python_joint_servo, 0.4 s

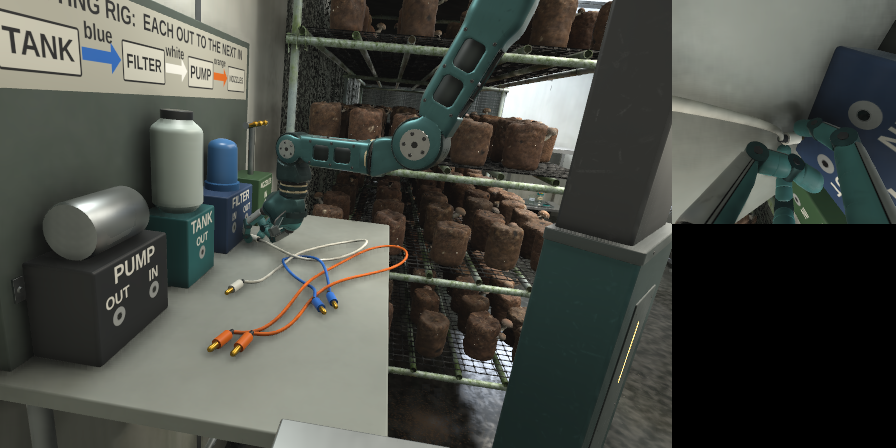R joints -21 15 73 0 -89 6, 526 159 9, 61 16 -78, 75 19 63, 33, tips 0 30 106, 19 11 153, -19 11 152. Torso joints 811. Base. Camera -246 669 333, 68 -67 -28, -68 -73 9
arm.servo_j([-0.364, 0.263, 1.280, 0.003, -1.561, 0.113])
arm.gripper.move(0.033)
arm.move_thumb(0.000, 0.030, 0.106)
arm.move_index(0.019, 0.011, 0.153)
arm.move_middle(-0.019, 0.011, 0.152)
torso.move(0.811)
base.move(0.000, 0.000, 0.000)

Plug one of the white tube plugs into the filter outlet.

arm.servo_j([-0.364, 0.264, 1.276, 0.003, -1.560, 0.112])
arm.gripper.move(0.009)
arm.move_thumb(0.000, 0.029, 0.106)
arm.move_index(0.001, 0.000, 0.148)
arm.move_middle(0.000, 0.000, 0.148)
